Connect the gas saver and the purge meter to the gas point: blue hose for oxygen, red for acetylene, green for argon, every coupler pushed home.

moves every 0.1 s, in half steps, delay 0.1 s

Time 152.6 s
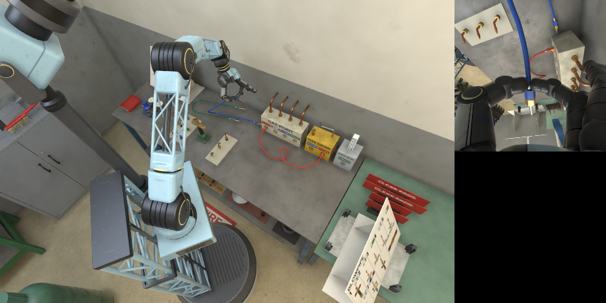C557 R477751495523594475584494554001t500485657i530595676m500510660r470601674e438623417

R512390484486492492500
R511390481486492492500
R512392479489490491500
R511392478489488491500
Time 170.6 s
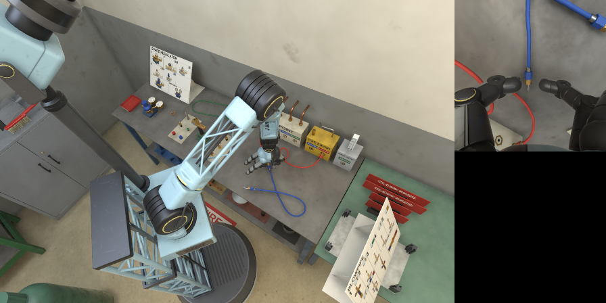C557 R514815422500600500401500489027t500474658i530625657m500524660r470624657e505637383

hold
hold
R501526498500496500500
R500552496498494499500
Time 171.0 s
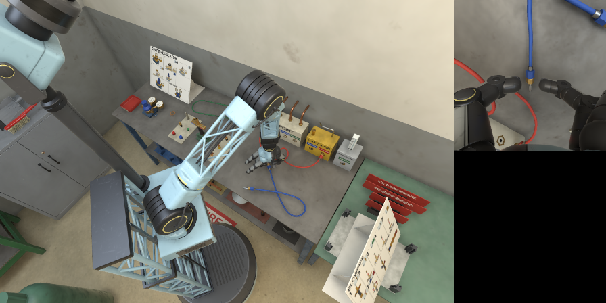C557 R514816422500600500401500490027t500474658i530625657m500524660r470624657e505637383

R499566497
R500562500500498500500
R499550497500498500500
R501538498
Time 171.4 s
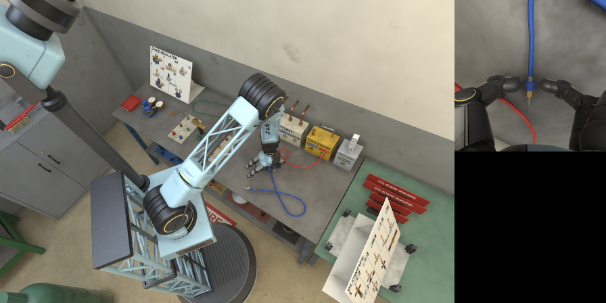C557 R514828422500600499401500487027t500474658i530625657m500524660r470624657e507647391

R499520502
R500506500
Rt500502501m500498501
Rt500503501m500496501
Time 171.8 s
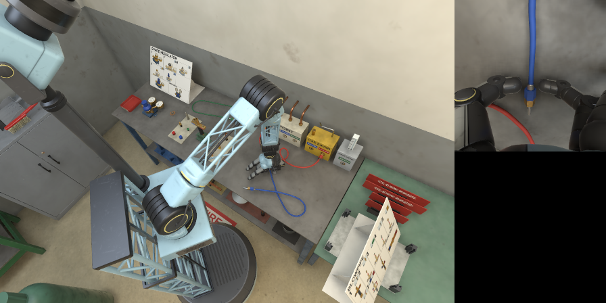C557 R514833422500600499401500486025t500475657i530625657m500523659r470624657e506651394

Rt500503501
Rt500504501m500496501
Rm500496501
Rt500503501m500496501
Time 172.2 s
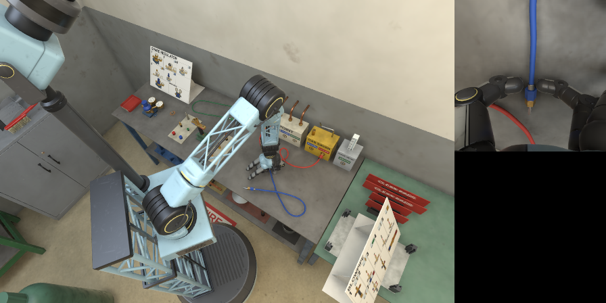C557 R515833422501600499401500486019t500477657i530625657m500519659r470624657e506651394

Rt500503501m500496501
Rt500503500m500496500
Rt500504500m500496500
Rm500496500
Rt500502499i500499501m500495498r500499501
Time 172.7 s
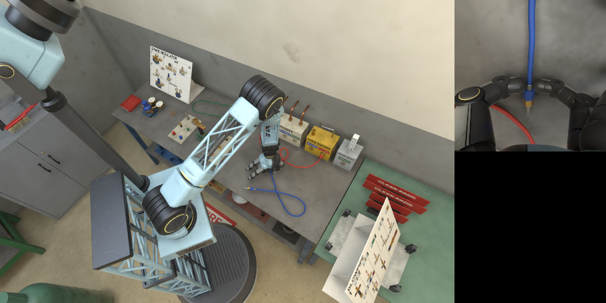C557 R515833422501600499401500486008t500482657i530625657m500513659r470624657e506651394

Rt500509494i500495504m500483490r500496503
Rt500518489i500493506m500472481r500494505
Rt500520488i500492506m500470478r500492506
Ri500492506r500492506
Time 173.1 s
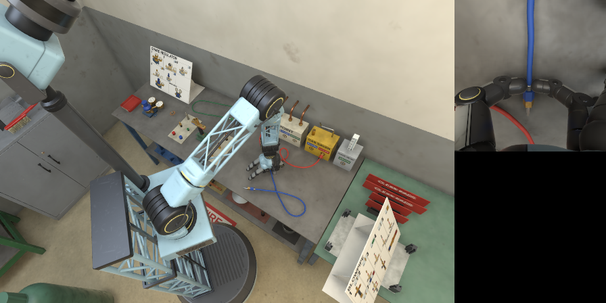C557 R514833422500600499401500486004t500484656i530621660m500511658r470621659e507651393

Ri500492506m500470479r500492506
Rt500519489i500492506r500492506
hold
Rt500520488i500492506m500469478r500492506
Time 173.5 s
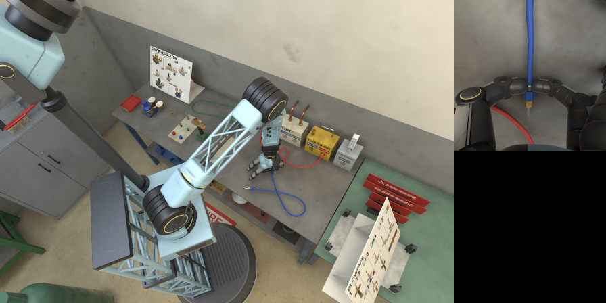C557 R514833422499600499401498486004t500484656i530618662m500511659r470618662e509652391

R503492502
R504468505500504496500
R508442514501512498500i500492505r500492505
R511424528501520503500i500492505m500468477r500492505
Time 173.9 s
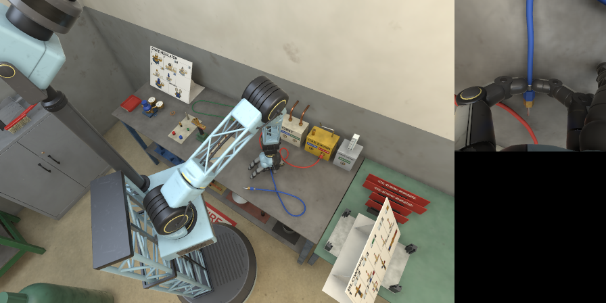C557 R515826423499600500400499491004t500485657i530610668m500511659r470611667e508647388

R517426538500528507500i500492505r500492505
R520440549499534509500i500492505r500493504
R521456555501536510500t500520487i500491504r500493504
R521468555503536511500i500493504r500493504
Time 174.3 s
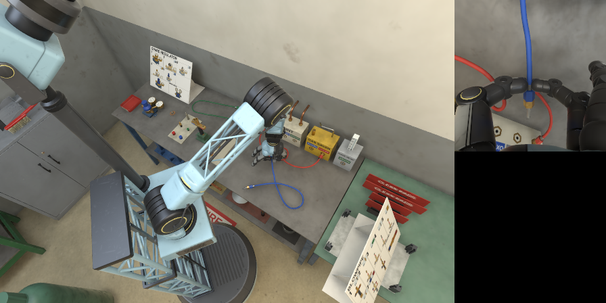C557 R518814432495600500401495511003t500484657i530601673m500511659r470602672e510642380

R523480551503536511500
R523490551503538511500i500497501r500495502
R520500552504536509500
R520508552507534509500
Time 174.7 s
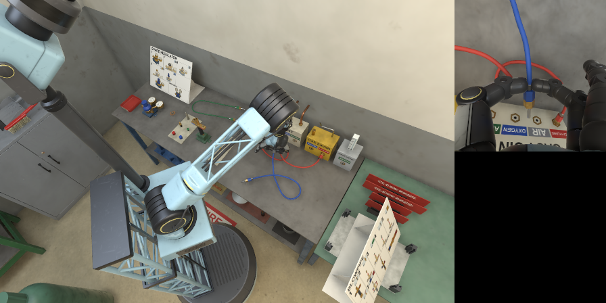C557 R523811445487599505410486540003t500484657i530594676m500511659r470595676e515647377

R519522546507532509500
R519538539505528508500
R515544530504520505500
R508542519502510501500
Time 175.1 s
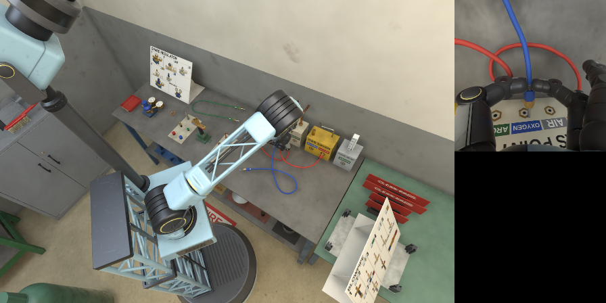C557 R527818453483598511421480557003t500484657i530594676m500511659r470594676e519657379

R503530507
hold
hold
hold
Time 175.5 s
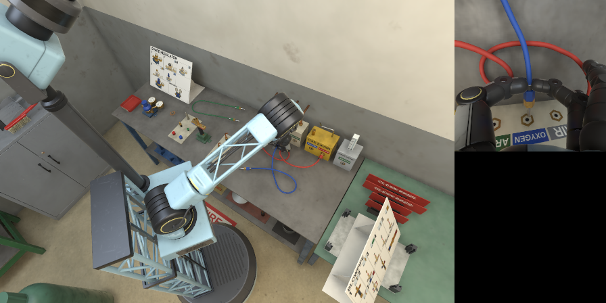C557 R528822454484598512421480558003t500484657i530594676m500511659r470594676e519660381

R500500500
R500500500500502500500
R502502504498502503500
R506502506494502506500
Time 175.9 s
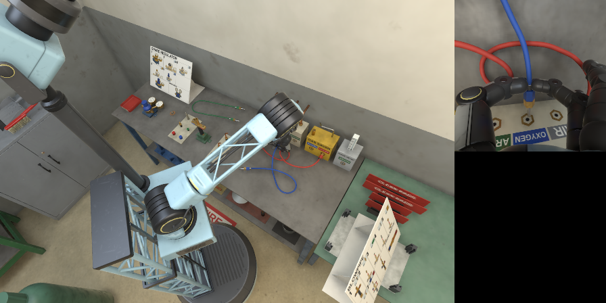C557 R528822454484598512422480559003t500484657i530594676m500511659r470594676e519660381

R508502507492504505500
R505498508491504504500
R504496509
R507498511
